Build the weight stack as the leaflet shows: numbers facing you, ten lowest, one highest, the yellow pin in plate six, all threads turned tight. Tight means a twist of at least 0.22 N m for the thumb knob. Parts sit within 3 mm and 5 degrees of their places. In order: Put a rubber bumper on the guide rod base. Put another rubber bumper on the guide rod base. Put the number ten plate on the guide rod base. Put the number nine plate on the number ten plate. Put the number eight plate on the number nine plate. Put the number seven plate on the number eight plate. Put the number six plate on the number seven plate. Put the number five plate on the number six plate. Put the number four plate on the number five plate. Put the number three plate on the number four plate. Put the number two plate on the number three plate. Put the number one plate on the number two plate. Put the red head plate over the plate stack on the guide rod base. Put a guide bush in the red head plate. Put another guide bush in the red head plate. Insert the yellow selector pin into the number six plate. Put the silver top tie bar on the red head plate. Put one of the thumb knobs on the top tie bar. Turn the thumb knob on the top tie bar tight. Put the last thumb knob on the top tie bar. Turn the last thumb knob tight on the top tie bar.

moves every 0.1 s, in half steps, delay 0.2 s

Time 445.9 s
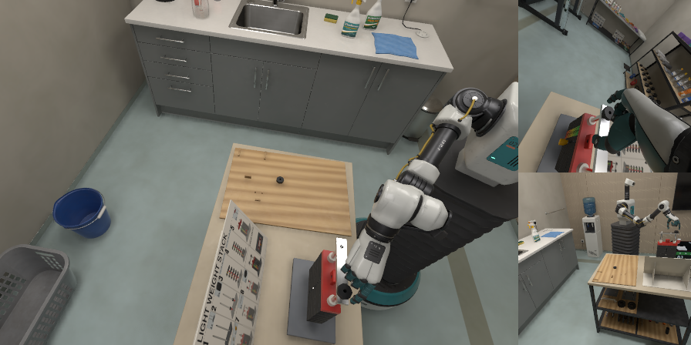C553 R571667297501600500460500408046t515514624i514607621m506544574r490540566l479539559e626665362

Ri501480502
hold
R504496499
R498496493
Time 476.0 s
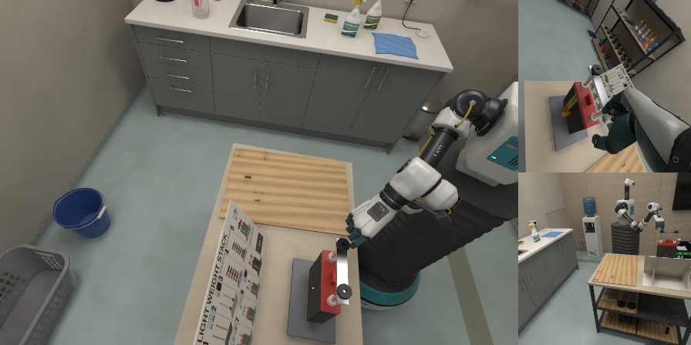C553 R580670324500600500419500441030t515514624i518575625m507544574r490540566l479539559e635684370

R487498493i498508499
R490494496i497502500
R494494497i498494501
R494494500i499488501
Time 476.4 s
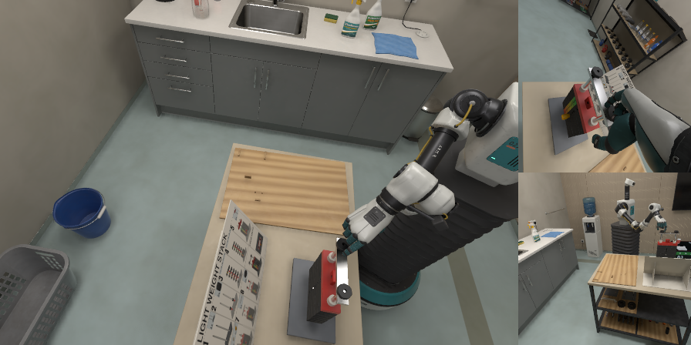C553 R577671321500600501419501441039t515514624i516593625m507544574r490540566l479539559e634683369

R493496502i500487500
R490496504i500487500
R492496509i500487500
R492496511i500488500
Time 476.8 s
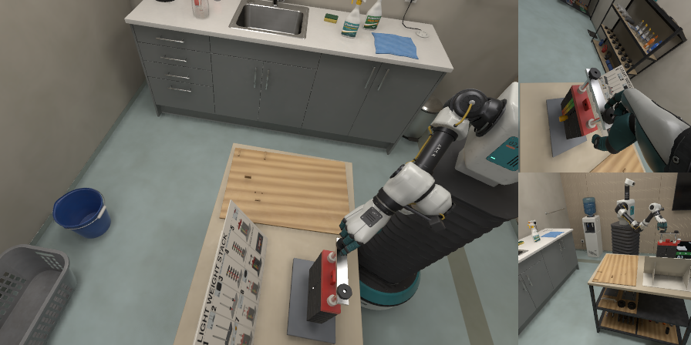C553 R575671321500600500419500441036t515514624i515587625m507544574r490540566l479539559e633682369

R495496514i499489499
R493496516i498489499
R493498518i498489499
R492498523i498489499
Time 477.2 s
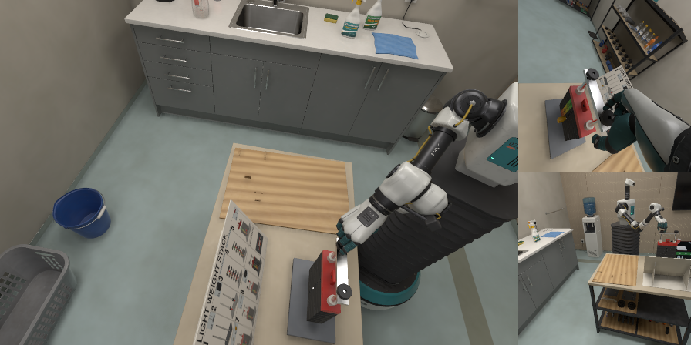C553 R573671321500600500420500440034t515514624i517582626m507544574r490540566l479539559e631681371

R495496526i498488498
R495496526i497487498
R504496501500502500500i497485498
Ri497483498
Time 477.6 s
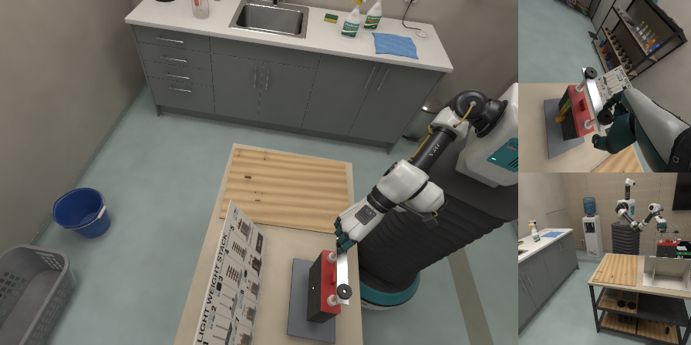C553 R572671322500600500420500440035t515514624i517584626m507544574r490540566l479539559e629682372

Ri498482498
hold
Ri500482498
hold
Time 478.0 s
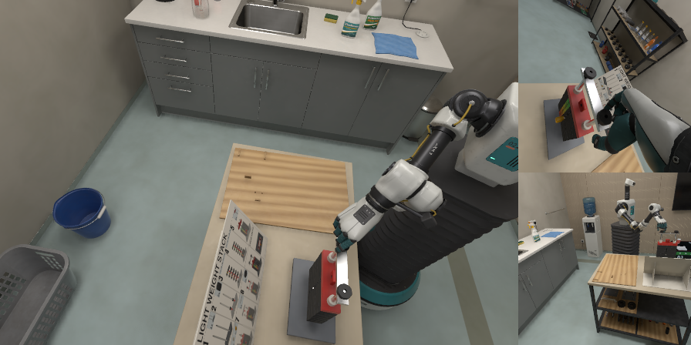C553 R571671322500600499420500440034t515514624i514583625m507544574r490540566l479539559e629682372

R507490507501504501500i501482498
R507474507i502481498
R507466507
R507470507i502480498
